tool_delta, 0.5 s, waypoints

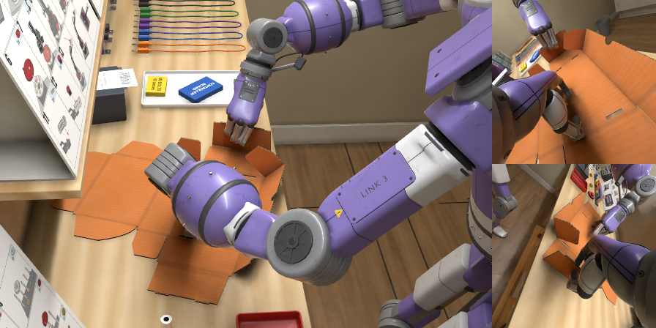R 21 872 1188, -18 97 15, -23 10 -97, 0, tips 18 35 104, 20 50 105, 6 44 72, -10 40 63. L -57 910 974, -2 100 -3, -24 -3 -97, 28, tips 16 -17 108, 16 -76 107, 6 -44 74, -10 -40 66. Base. Camera 909, 2 62 79, 100 -4 0

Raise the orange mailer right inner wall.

R495503488503500499500t501514493i502488493m500501495r500501495 L502512523497502500512t500511498i498495505m500500500r500500500 B500500500
